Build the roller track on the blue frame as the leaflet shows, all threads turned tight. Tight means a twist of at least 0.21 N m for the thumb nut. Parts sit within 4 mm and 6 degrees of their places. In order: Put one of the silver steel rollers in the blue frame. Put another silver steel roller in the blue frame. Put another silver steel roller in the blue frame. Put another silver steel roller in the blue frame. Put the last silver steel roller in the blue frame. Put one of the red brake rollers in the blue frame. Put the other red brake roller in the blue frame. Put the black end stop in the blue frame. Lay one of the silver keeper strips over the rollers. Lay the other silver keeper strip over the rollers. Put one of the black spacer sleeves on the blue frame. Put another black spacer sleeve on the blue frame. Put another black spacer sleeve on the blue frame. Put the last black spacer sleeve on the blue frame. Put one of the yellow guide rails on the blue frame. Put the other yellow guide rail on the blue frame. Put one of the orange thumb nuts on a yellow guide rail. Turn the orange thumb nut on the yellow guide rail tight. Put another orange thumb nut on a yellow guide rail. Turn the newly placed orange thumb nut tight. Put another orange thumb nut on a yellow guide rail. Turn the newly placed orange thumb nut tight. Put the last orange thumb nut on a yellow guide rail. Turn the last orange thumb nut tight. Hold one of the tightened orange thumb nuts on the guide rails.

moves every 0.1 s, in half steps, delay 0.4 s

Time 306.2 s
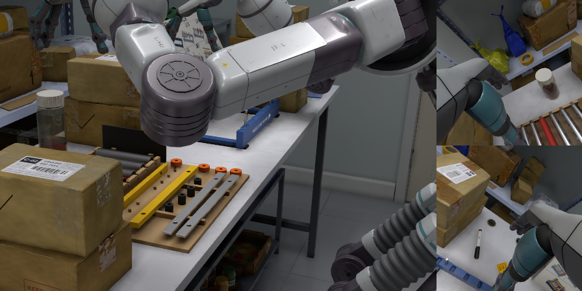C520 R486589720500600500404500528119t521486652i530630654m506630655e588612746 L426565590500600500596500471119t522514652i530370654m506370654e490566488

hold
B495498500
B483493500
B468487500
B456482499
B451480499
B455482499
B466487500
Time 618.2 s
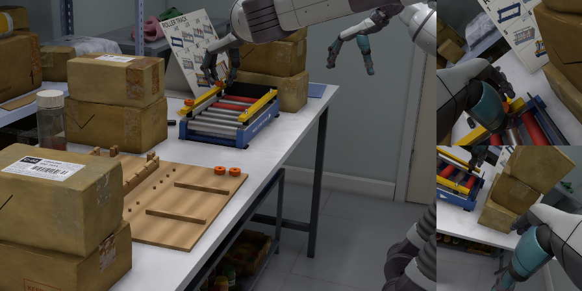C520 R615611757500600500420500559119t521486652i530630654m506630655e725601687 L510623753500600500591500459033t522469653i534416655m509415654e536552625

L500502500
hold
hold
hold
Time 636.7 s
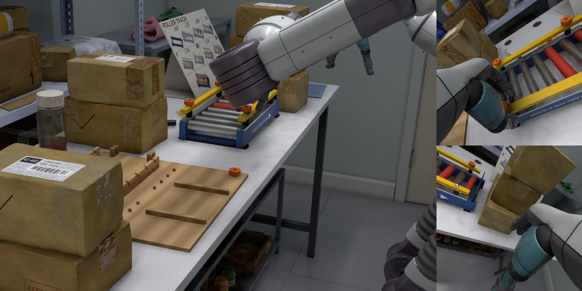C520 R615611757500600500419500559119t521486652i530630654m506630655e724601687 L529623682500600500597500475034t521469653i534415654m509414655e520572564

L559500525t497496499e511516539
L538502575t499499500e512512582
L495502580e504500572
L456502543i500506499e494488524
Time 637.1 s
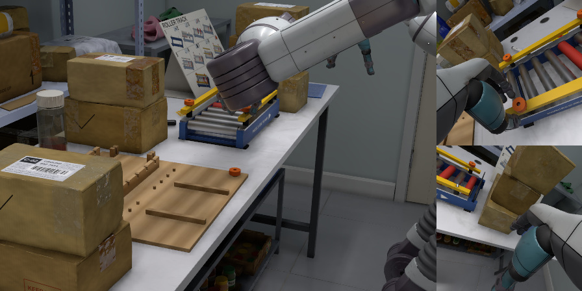C520 R615610756500600500419500559119t521486652i530630654m506630655e725601687 L528622670500600501597500475034t522470653i534416654m509415655e518572553

L442500473i500501500m500504499e488486458
L460498424m500501499e488488418
L509500420e497500427
L546502454t491490498e506512471
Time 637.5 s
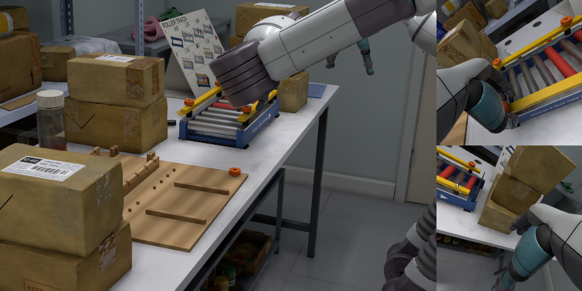C520 R615611757500600500419500559119t521486652i530630654m506630655e724601687 L529623682500600500597500475034t521469653i534415654m509414655e520572564

L559502525t498496499e511518539
L537502577e512512582
L495502580t501501500e504498572
L456502543i500506499m500503500e494488524
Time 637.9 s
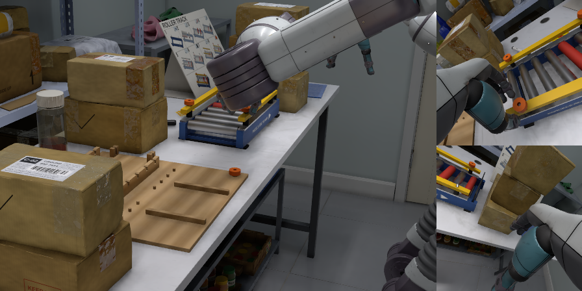C520 R615610756500600500419500559119t521486652i530630654m506630655e725601687 L526622671500600501597500475035t522471654i534415654m509416654e518571553

L442500473i500501500e488486458
L460496424e488488418
L509500421t496497500e499502428
L546502454t491490499e506512471
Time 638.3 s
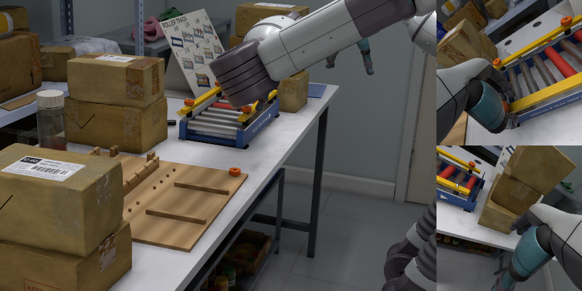C520 R615611757500600500419500559119t521486652i530630654m506630655e724601687 L529623682500600500597500475034t521469653i534415655m509414654e520573564

L561502526e510516541
L538502575t500499500e512512582
L495502580i500506499e504500572
L456502543i500506499e494488524
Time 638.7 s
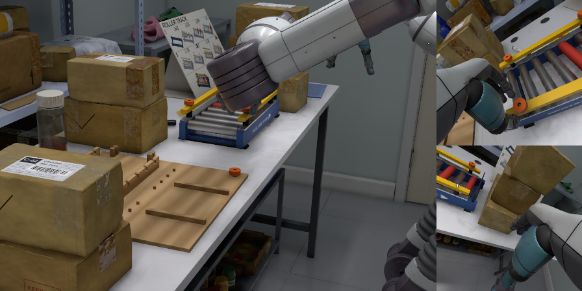C520 R615610756500600500419500559119t521486652i530630654m506630655e725601687 L526622671500600501597500475035t522471654i534415655m509415655e518571553

L444502474i500501500e487486460
L458496425e490486419
L493500429e496498433
L515500465t491491498e503504472
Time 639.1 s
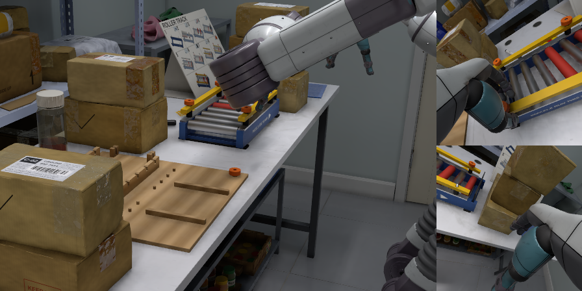C520 R615611757500600499419501559119t521486652i530630654m506630655e725601687 L528623683500600499597500475033t521468653i534415654m509414655e519572564

L524504497
Lt500499500
hold
L501500498
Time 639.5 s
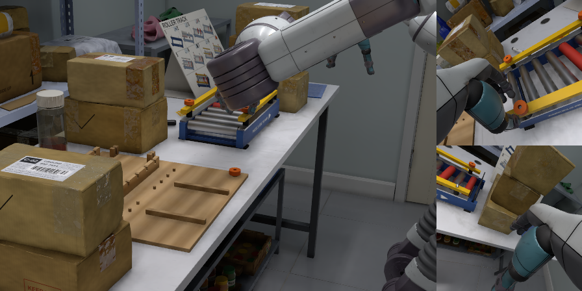C520 R615610756500600500419500559119t521486652i530630654m506630655e725601687 L525622672500600501597500475034t521470654i534415655m509415655e518571553

hold
L500500500
L508500497
L524500488
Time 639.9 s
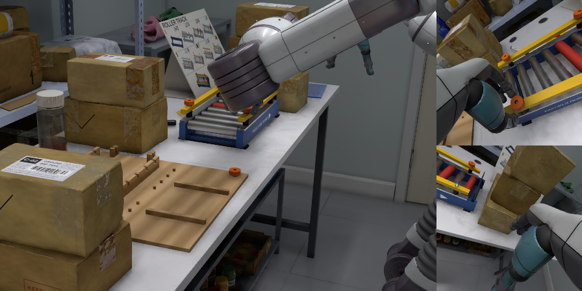C520 R615610757500600500419500559119t521486652i530630654m506630655e725601687 L527623672500600500597500475033t521469653i534415655m509415655e519572554

L533500506
L534502553e508510564
L509502579i500506499e504500581
L469502565i500510499e497488550
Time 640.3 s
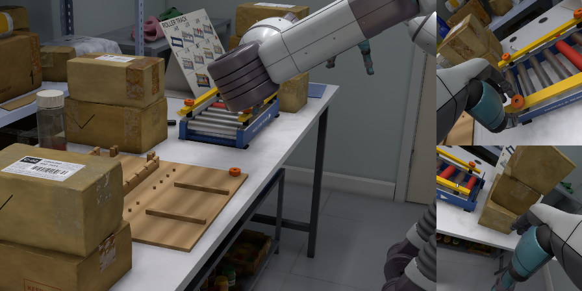C520 R615611757500600500419500559119t521486652i530630654m506630655e725601687 L528622671500600500597500475034t521469653i534415655m509415655e519572553

L446500513i500504499m501505499e491484491
L447498446i499500500e487486433
L486498417i500499500e492496418
L529500430t492494499e503508445
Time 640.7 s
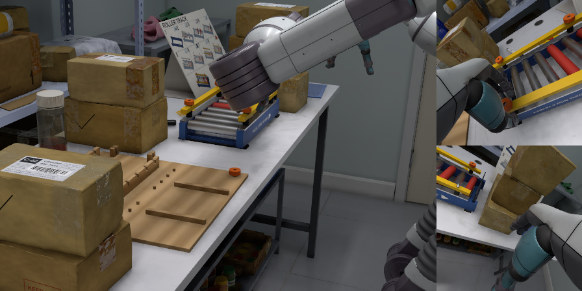C520 R615610756500600500419500559119t521486652i530630654m506630655e725601687 L530623680500600500597500475035t521469654i534415655m509412655e520573562

L554500491t494492498e510514507
L552502558t499498499e512516569
L516502584i500501500e508504582
L473504567i500508499e499492551
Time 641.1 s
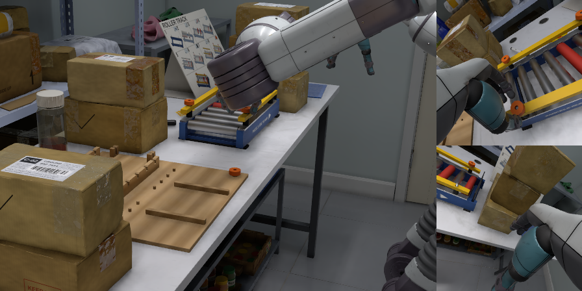C520 R615610756500600500419500559119t521486652i530630654m506630655e725601687 L526622671500600501597500475035t522470654i534416655m509415655e518572552

L447502511e490484493
L446498443i500501500e487486433
L484498418e492496418
L530500432i500499500e503508445
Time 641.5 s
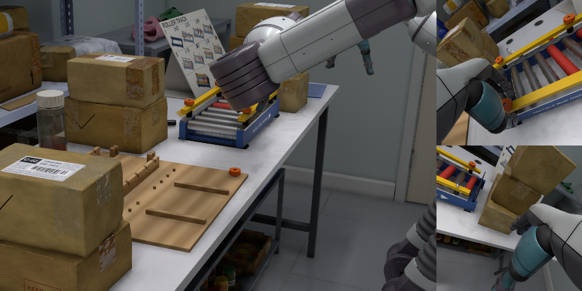C520 R615611757500600500419500559119t521486652i530630654m506630655e725601687 L529623682500600500597500475034t521468653i534415655m509414655e520573564

L556502492t495492499e510514507
L552502558t499498500e512514569
L516502584e508506582
L471502566t501501500i500508499e498494553
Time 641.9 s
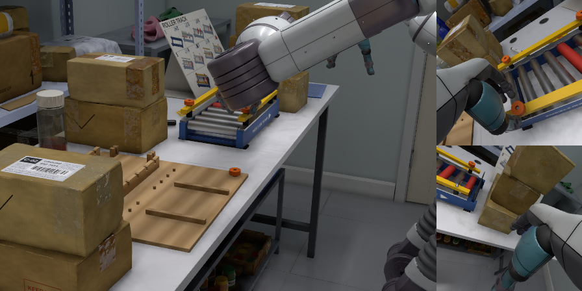C520 R615610756500600500419500559119t521486652i530630654m506630655e725601687 L525622672500600500597500475036t522472653i534416655m509415655e518571555

L447500511e490486493
L446496443e487484433
L485498419e494494419
L530502432t491494499e503506445
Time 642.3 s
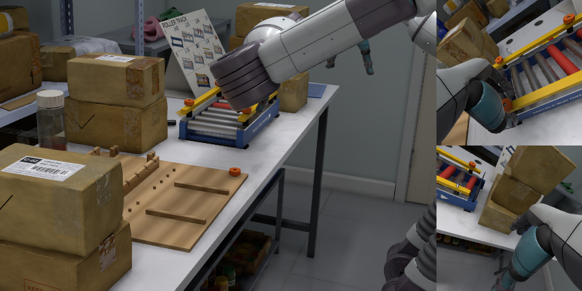C520 R615611757500600500419500559119t521486652i530630654m506630655e724601687 L530623681500600500597500475035t520468653i534414655m509412655e520573562

L554502491t493491499i500499500e508514506
L552502558t499498500e512516569
L525502580498494499500e512512587
L495502558498484499500i501508499
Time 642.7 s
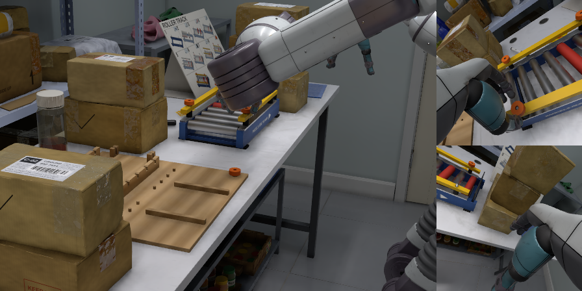C520 R615610756500600500419500559119t521486652i530630654m506630655e725601687 L526622671500600501597500475035t522471653i534416655m509415655e519572552

L478500513500474500500
L480498477500470500500i500501500m500504499
L489500468500470500500m500501500
L496502482500468500500
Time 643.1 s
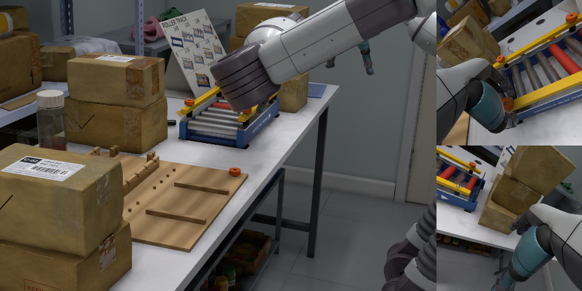C520 R615611757500600500419500559119t521486652i530630654m506630655e725601687 L530623681500600500598500481035t521468653i534414655m509412655e521574565

L499504497500468500500m500499500e516518526
L500502504500468500500e505502534
L501502503499476502500e494486529
L500500500499488502500
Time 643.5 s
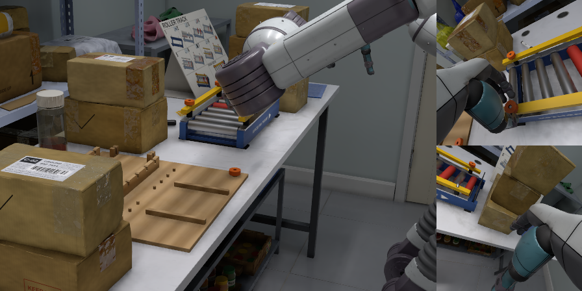C520 R615610756500600500419500559119t521486652i530630654m506630655e725601687 L528623676500600500600500499033t521469653i534416655m509416655e523577565

hold
hold
hold
L504500502i500504500m500504500
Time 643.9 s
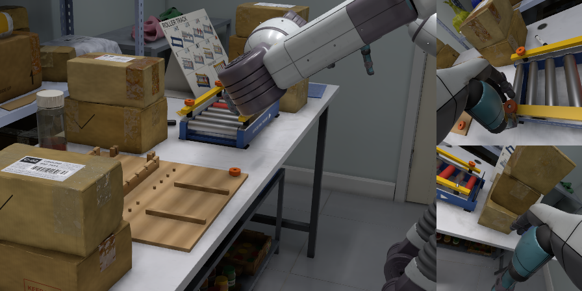C520 R615610757500600500419500559119t521486652i530630654m506630655e725601687 L528623677500600501598500519034t521469653i534416655m509415655e524578571

L504500500i500506500m500505500e496494503
Lm500505500
Li500506500m500501500
L503502499501504498500i500506500
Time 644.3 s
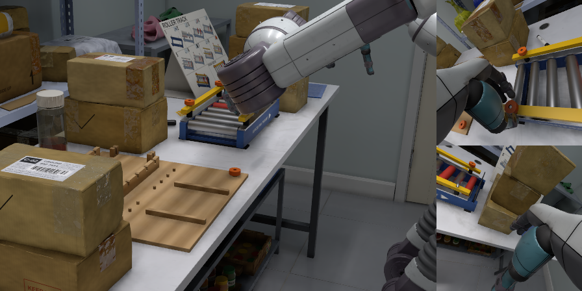C520 R615610756500600500419500559119t521486652i530630654m506630655e725601687 L528623676500600500598500519034t521469653i534416655m509415655e524578571

L503502499500512500500i500506500
L503502499500522500500t501492498i499504498m499506498
L501500498498532499500t502481495i498508496m499511496
L501500498499536497500t503471491i497514494m499515494e479472467
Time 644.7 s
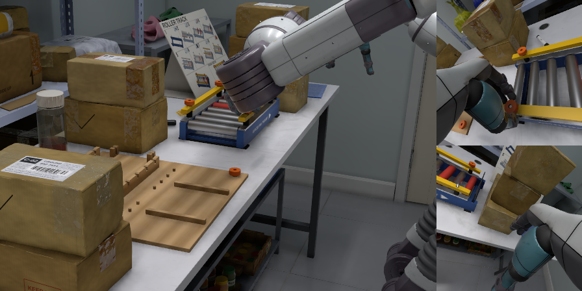C520 R615610756500600500419500559119t521486652i530630654m506630655e725601687 L528623677500600500598500519029t521469653i534422655m510417655e523577571

L501498498501538498500t503470490i497516494m499515493
L501498498503538499500t502471490i498517494m499514494
L499498497500538500500i498518494
L499498497500538500500t500472490m499511496e481472463
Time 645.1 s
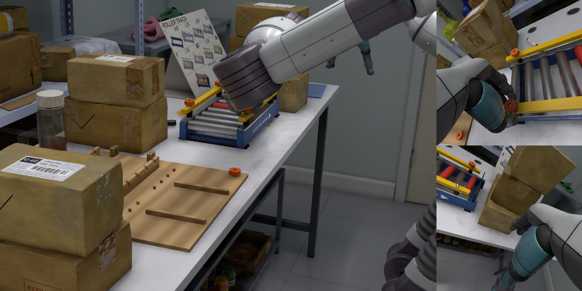C520 R615611756500600500419500559119t521486652i530630654m506630655e725601687 L528623677500600500600500502023t522465652i534423654m509420654e521575567

L500498500501538498500m500508497
L500498500501538498500
L500498500501538498500t497472490i497519493
L500498500501530498500
